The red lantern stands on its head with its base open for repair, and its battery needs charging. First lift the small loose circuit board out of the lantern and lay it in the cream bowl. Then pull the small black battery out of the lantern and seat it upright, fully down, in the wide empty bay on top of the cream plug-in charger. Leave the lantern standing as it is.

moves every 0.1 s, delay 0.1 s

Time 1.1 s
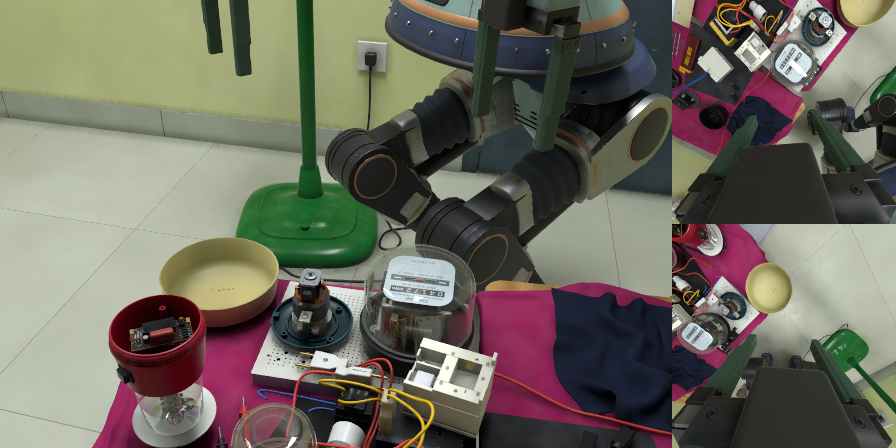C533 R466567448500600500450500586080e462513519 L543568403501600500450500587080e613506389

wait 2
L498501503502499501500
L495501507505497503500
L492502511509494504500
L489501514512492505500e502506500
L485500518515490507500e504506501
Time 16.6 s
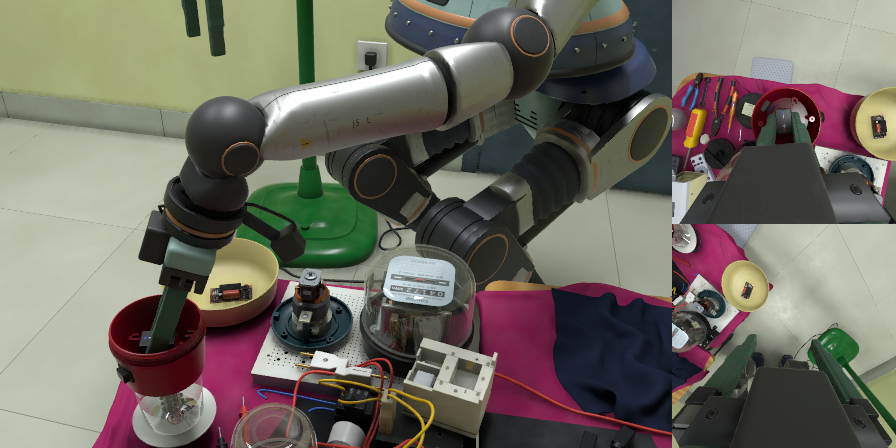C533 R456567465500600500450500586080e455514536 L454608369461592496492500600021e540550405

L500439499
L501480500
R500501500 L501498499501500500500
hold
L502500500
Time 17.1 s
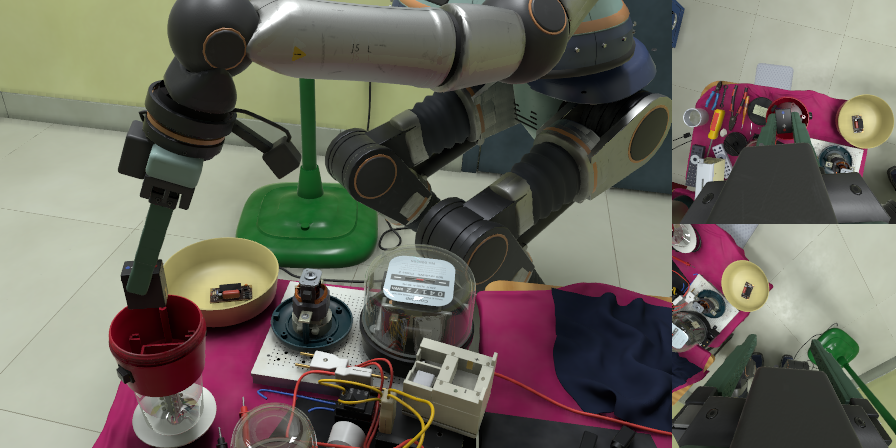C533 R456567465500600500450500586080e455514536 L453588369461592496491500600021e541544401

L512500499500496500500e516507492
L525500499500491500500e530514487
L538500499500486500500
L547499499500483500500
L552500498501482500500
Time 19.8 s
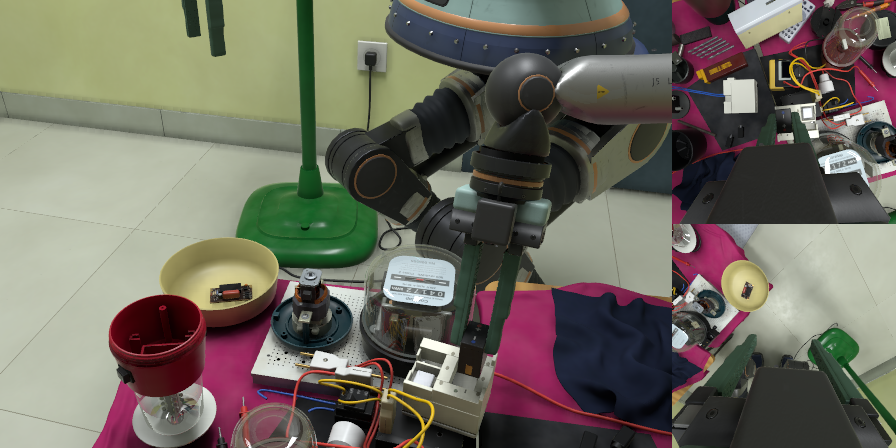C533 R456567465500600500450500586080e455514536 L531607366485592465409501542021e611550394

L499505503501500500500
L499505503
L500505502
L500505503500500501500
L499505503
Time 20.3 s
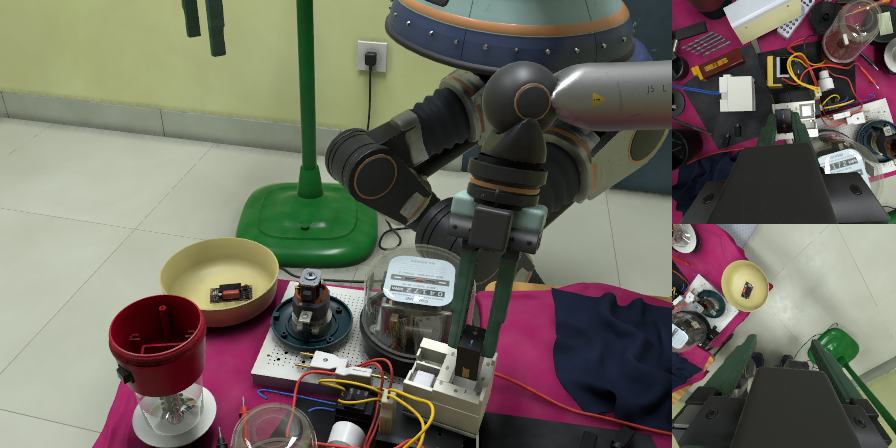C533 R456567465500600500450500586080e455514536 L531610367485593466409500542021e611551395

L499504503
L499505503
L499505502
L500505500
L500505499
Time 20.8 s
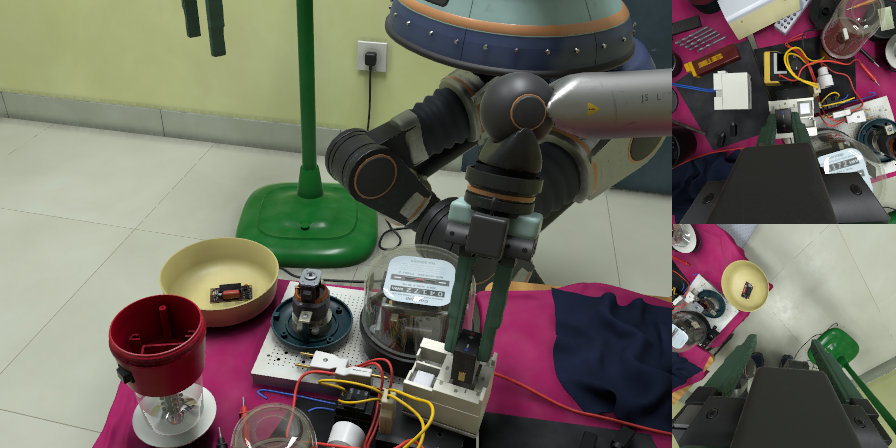C533 R456567465500600500450500586080e455514536 L530612369484593466409499542021e611553395

L501506500
L500506501
L500506501
L500505500
L500505500
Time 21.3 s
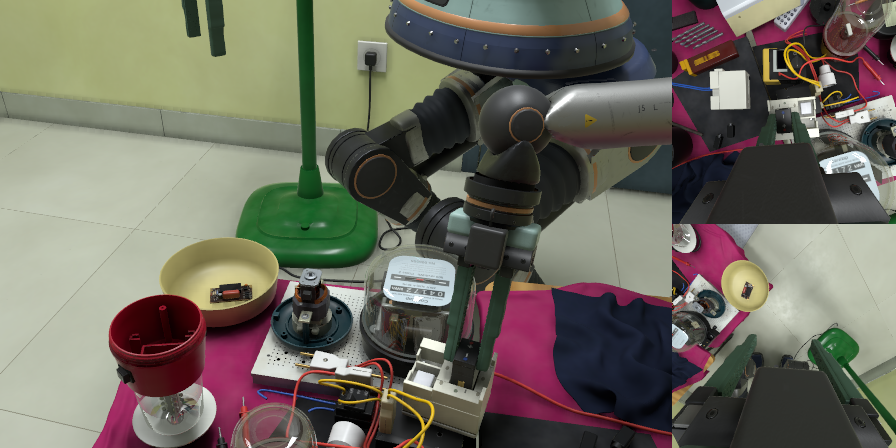C533 R456567465500600500450500586080e455514536 L530616369484593466409499542021e611554396

L500506500
L500506500
L500504500
L500500500
hold
hold
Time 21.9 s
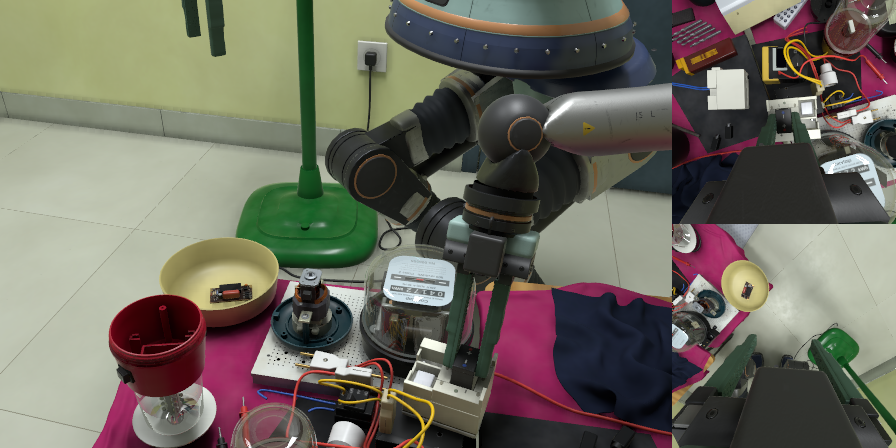C533 R456567465500600500450500586080e455514536 L530617368484593466409499542021e611555397

hold
hold
hold
L500500500501500500514
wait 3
L500498500
L500488500
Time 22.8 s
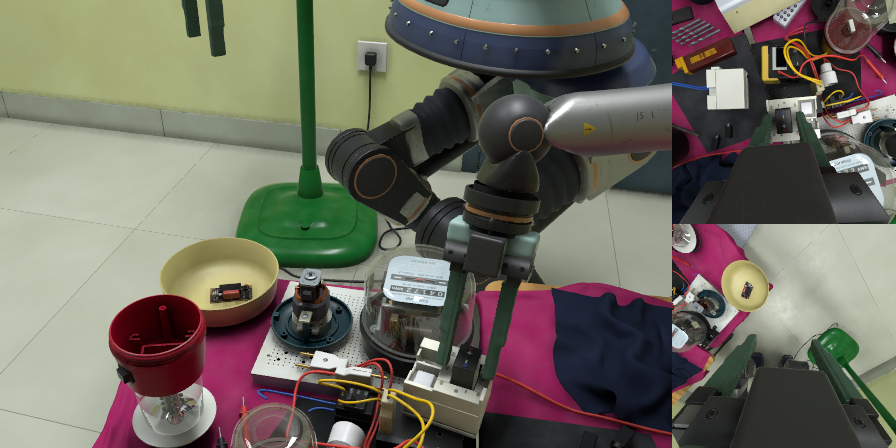C533 R456567465500600500450500586080e455514536 L530617369484593467409499542035e611555397

L501476501500500500540
L502464503500500500540
L502457506500500500540
L502460506
L502469505
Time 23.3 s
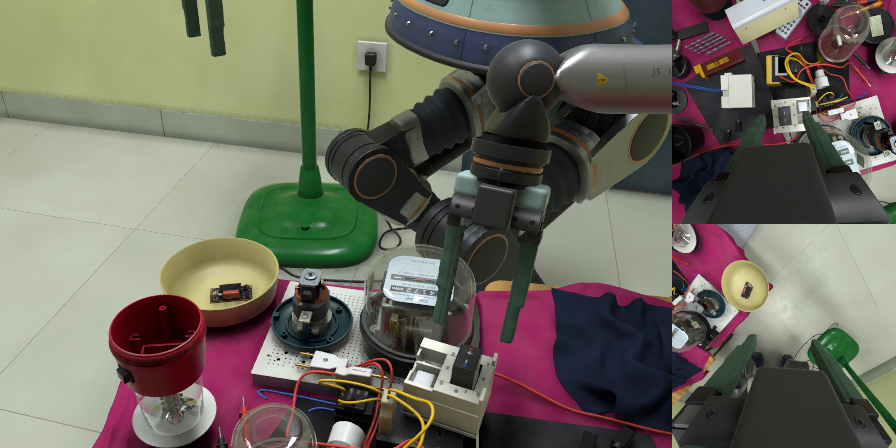C533 R456567465500600500450500586080e455514536 L531603370484593466409499542058e612548394

L501481504
L501491502
L501496500
hold
hold
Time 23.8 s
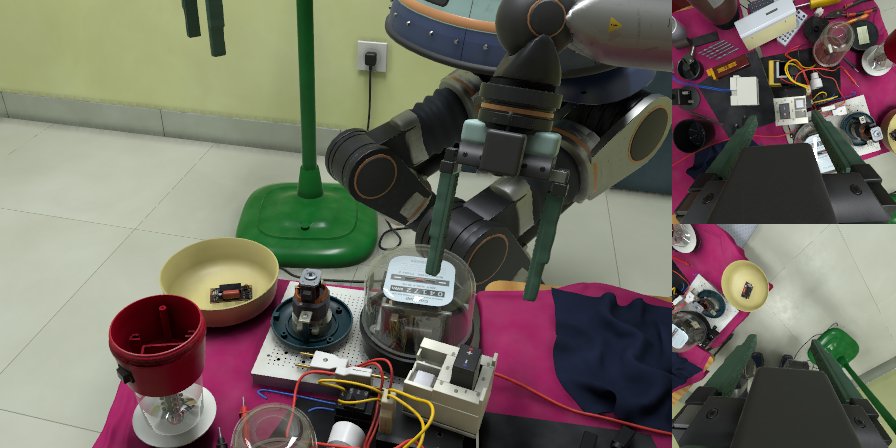C533 R456567465500600500450500586080e455514536 L532593372484593466409499542080e613543392

hold
hold
hold
hold
hold
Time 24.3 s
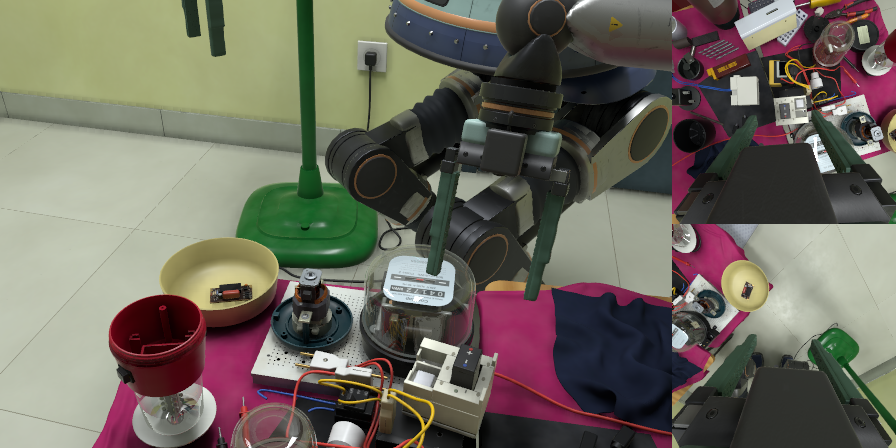C533 R456567465500600500450500586080e455514536 L532593372484593466409499542080e613543392

hold
hold
hold
hold
hold
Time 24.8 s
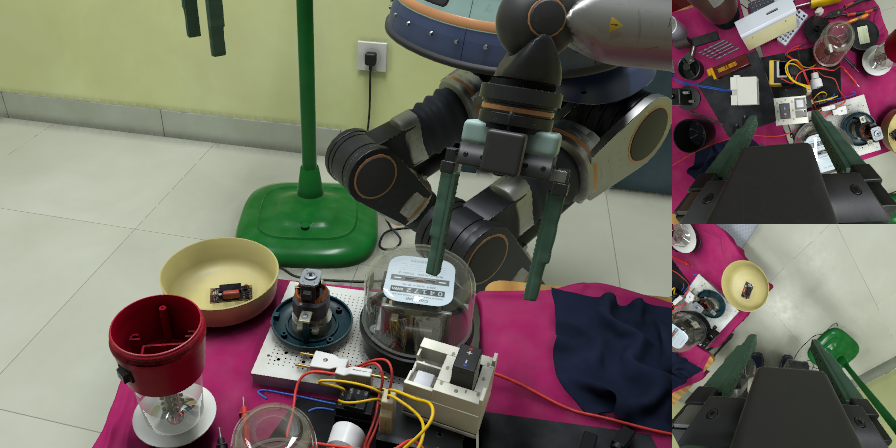C533 R456567465500600500450500586080e455514536 L532593372484593466409499542080e613543392

done
